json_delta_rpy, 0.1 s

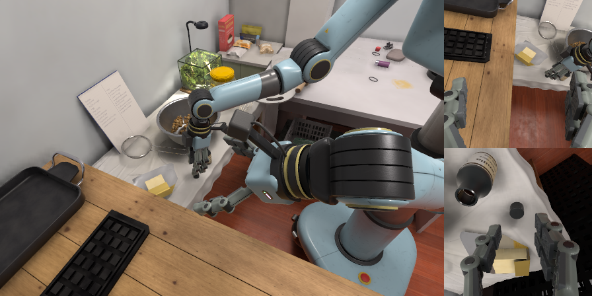R 616 -265 55, 23 6 -97, -22 98 1, 41. L 613 21 348, 53 -64 -56, -69 -71 16, 104. Camera 667 271 670, -18 -68 -71, -95 31 -5

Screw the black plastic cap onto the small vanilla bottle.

{"right": {"position": {"x": 0.0, "y": 0.1, "z": 0.0}}, "left": {"position": {"x": -0.2, "y": 0.4, "z": 0.0}}}
